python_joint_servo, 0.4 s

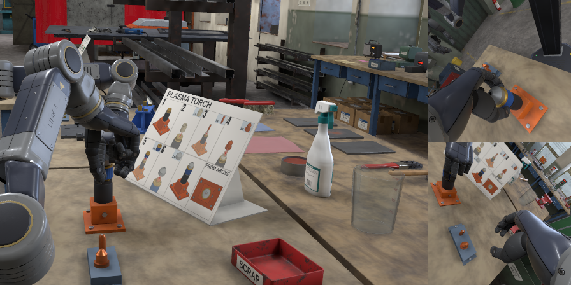R joints 60 69 -58 120 62 -94 29, 453 -218 219, 4 1 -100, 97 24 4, 31, tips 15 24 124, 24 70 125, 6 70 125, -10 40 66, -21 39 60. L joints 4 86 -75 24 109 -106 -109, 569 57 133, 0 -1 -100, 69 72 0, 40, tips 15 -18 125, 24 -74 126, 6 -73 125, -10 -40 66, -22 -39 60. Torso joints 615. Base. Camera 26 -1096 527, 58 78 -25, 81 -59 4
right.servo_j([1.050, 1.205, -1.007, 2.087, 1.085, -1.642, 0.505])
right.gripper.move(0.031)
right.move_thumb(0.015, 0.024, 0.124)
right.move_index(0.024, 0.070, 0.125)
right.move_middle(0.006, 0.070, 0.125)
right.move_ring(-0.010, 0.040, 0.066)
right.move_little(-0.021, 0.039, 0.060)
left.servo_j([0.063, 1.492, -1.310, 0.414, 1.910, -1.841, -1.906])
left.gripper.move(0.040)
left.move_thumb(0.015, -0.018, 0.125)
left.move_index(0.024, -0.074, 0.126)
left.move_middle(0.006, -0.073, 0.125)
left.move_ring(-0.010, -0.040, 0.066)
left.move_little(-0.022, -0.039, 0.060)
torso.move(0.615)
base.move(0.000, 0.000, 0.000)

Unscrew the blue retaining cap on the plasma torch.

right.move_thumb(0.015, 0.024, 0.125)
right.move_middle(0.006, 0.070, 0.126)
right.move_ring(-0.010, 0.041, 0.066)
left.servo_j([0.021, 1.505, -1.318, 0.346, 1.893, -1.882, -1.977])
left.gripper.move(0.022)
left.move_thumb(0.016, -0.037, 0.120)
left.move_index(0.023, -0.063, 0.123)
left.move_middle(0.006, -0.064, 0.122)
left.move_ring(-0.010, -0.040, 0.064)
left.move_little(-0.021, -0.040, 0.058)
